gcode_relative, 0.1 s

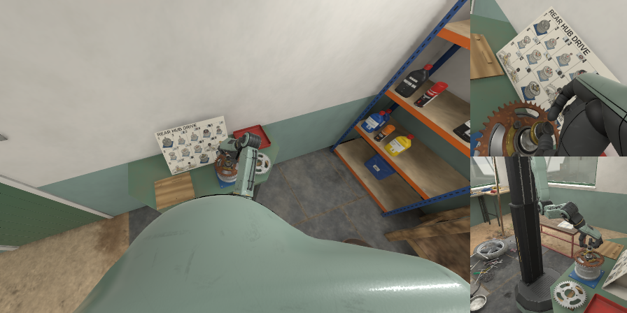R 588 -99 199, 0 0 -100, 81 59 0, 14, tips 23 33 129, 25 78 130, 8 54 77, -13 50 68. Base. Head -14 58. Camera 97 -17 993, 52 -13 -84, -24 -97 0

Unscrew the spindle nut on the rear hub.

G91 G1 X0.0 Y0.0 Z0.0 A0.1 B-0.1 C-7.9 S12.7
M100 (middle) 0.0 0.3 1.5
M100 (ring) 0.0 -0.1 1.5
